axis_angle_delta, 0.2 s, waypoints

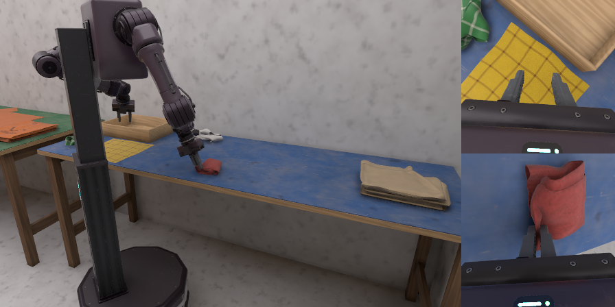R 322 -107 25, 26 -32 -91, 58 -70 41, 6. L 129 422 156, 8 46 -88, 94 -32 -8, 43. Base. Camera -232 -1310 576, 48 81 -35, 86 -51 0

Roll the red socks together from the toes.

right position: 0.4 -0.4 1.7; rotation: 0.77 0.64 -0.01 5.5; gripper: 0.5
left position: 0.0 0.0 0.0; rotation: -0.33 -0.24 -0.91 0.8
base: 0.0 0.0 0.0
